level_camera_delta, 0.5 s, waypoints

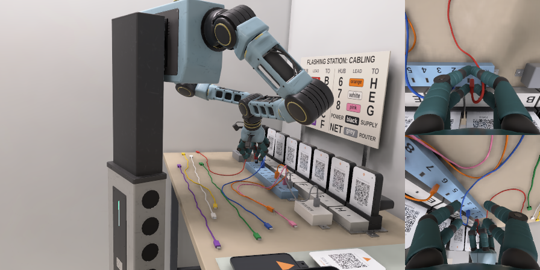R 203 294 1252, 16 86 48, -95 0 32, 38, tips 19 -27 131, 19 27 131, -19 27 131, -19 -27 131. L 220 329 1404, -1 100 0, -20 0 98, 0, tips 18 2 130, 19 -7 132, -19 -10 129, -19 8 129. Base. Camera 407, 1 18 98, 100 -3 0

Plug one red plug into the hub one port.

R500500500500500500499i500500500m500500500r500500500 L509505498498501499500t500473481i500541465m500533476r500467476 B500500500
